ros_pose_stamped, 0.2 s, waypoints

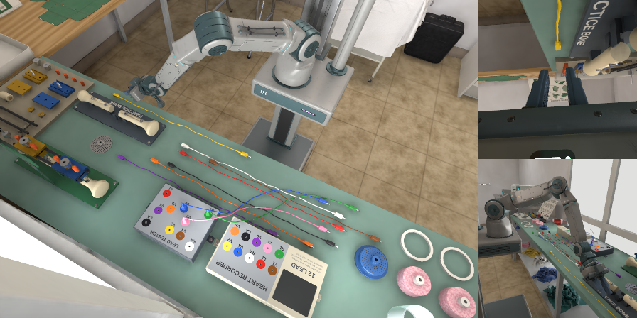R 422 -585 82, 6 -84 -54, 100 8 -1, 22. Base. Camera 951 208 958, -46 -22 -86, -49 87 5
pose: {position: {x: 0.4220, y: -0.5851, z: 0.0816}, orientation: {x: 0.595, y: 0.647, z: -0.325, w: 0.349}}
gripper: {position: 0.0219}
base: {forward: 0.0000, left: 0.0000, turn_left: 0.000}

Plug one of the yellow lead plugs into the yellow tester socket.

pose: {position: {x: 0.4245, y: -0.6126, z: 0.0474}, orientation: {x: 0.589, y: 0.652, z: -0.319, w: 0.356}}
